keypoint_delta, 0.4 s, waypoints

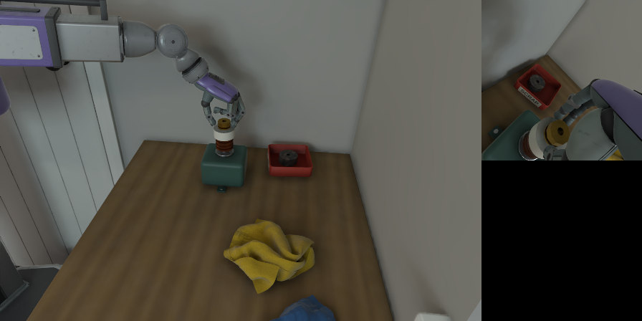R -39 420 784, -1 100 -1, 100 1 3, 37, tips 15 21 122, 23 73 123, 6 73 123, -8 31 77, -18 32 69. Camera 1353, 1 57 82, 100 -1 0

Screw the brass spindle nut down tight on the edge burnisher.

R500500498519501456483501548t500499500i500500500m500500500r500500500l500500501
